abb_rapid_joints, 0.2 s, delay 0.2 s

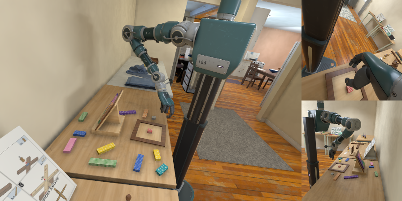R joints -21 85 -68 140 -18 -20 27, 71 -154 138, -1 -1 -100, 24 97 -1, 41, tips 15 19 124, 24 75 125, 6 75 125, -10 40 66, -22 39 59. Torso joints 904. Base. Camera 762 150 577, -76 -47 -44, -58 80 16
MoveAbsJ [-20.5,84.9,-68.4,139.9,-17.9,-20.1,27.1], vmax, fine, tool0;
g_MoveTo 41.3;
Set_thumb [14.9,18.8,124.3];
Set_index [24.0,75.2,125.4];
Set_middle [6.3,75.0,125.2];
Set_ring [-9.7,40.3,66.0];
Set_little [-21.6,39.1,59.0];
Set_torso [904.3];
Set_base [0.0,0.0,0.0];

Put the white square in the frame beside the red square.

MoveAbsJ [-35.9,80.0,-64.9,135.3,-53.4,-27.6,60.8], vmax, fine, tool0;
Set_thumb [15.0,18.9,124.4];
Set_index [23.9,75.2,125.4];
Set_middle [6.2,75.7,125.2];
Set_ring [-9.7,40.4,66.1];
Set_little [-21.4,39.1,59.1];
Set_base [0.1,0.1,0.0];
